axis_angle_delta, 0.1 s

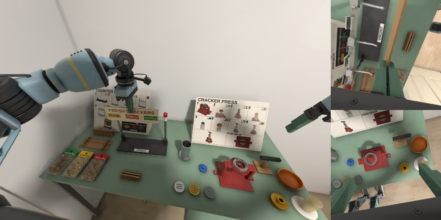R 430 -363 394, 30 -1 -95, 0 -100 1, 110. L 525 238 326, -5 -1 -100, -100 -4 5, 2. Base. Camera 128 15 637, 80 13 -59, 17 -99 0

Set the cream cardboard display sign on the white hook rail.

right position: 0.0 0.0 0.0
left position: 4.2 0.0 2.0; rotation: 0.65 0.36 0.67 0.7; gripper: 0.0
base: 0.0 0.0 0.0
